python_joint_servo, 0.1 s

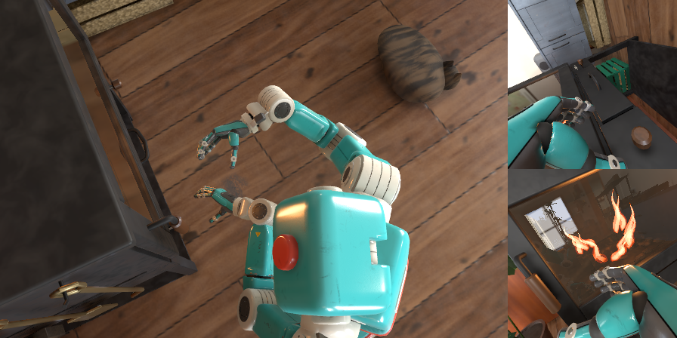R joints 27 32 14 123 91 -67 51, 378 -120 711, -4 98 -17, 100 3 -3, 56, tips 10 -2 82, 14 64 83, 2 64 83, -8 64 80, -18 64 70. L joints 46 -1 -76 86 -39 -81 16, 397 -54 501, 62 57 -55, -70 71 -6, 57, tips 10 2 82, 14 -64 83, 2 -64 83, -8 -64 80, -18 -63 71. Torso joints 32. Camera 226 86 1515, 9 -25 -96, -94 -33 0
right.servo_j([0.464, 0.558, 0.252, 2.147, 1.586, -1.167, 0.883])
right.gripper.move(0.056)
right.move_thumb(0.010, -0.002, 0.082)
right.move_index(0.014, 0.064, 0.083)
right.move_middle(0.002, 0.064, 0.083)
right.move_ring(-0.008, 0.064, 0.080)
right.move_little(-0.018, 0.064, 0.070)
left.servo_j([0.801, -0.022, -1.329, 1.499, -0.681, -1.407, 0.280])
left.gripper.move(0.057)
left.move_thumb(0.010, 0.002, 0.082)
left.move_index(0.014, -0.064, 0.083)
left.move_middle(0.002, -0.064, 0.083)
left.move_ring(-0.008, -0.064, 0.080)
left.move_little(-0.018, -0.063, 0.071)
torso.move(0.032)

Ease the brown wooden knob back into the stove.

right.servo_j([0.464, 0.557, 0.251, 2.147, 1.585, -1.166, 0.883])
right.move_thumb(0.010, -0.002, 0.083)
right.move_ring(-0.008, 0.065, 0.080)
left.servo_j([0.831, -0.044, -1.386, 1.531, -0.654, -1.489, 0.288])
left.move_index(0.014, -0.065, 0.083)
left.move_little(-0.019, -0.064, 0.070)
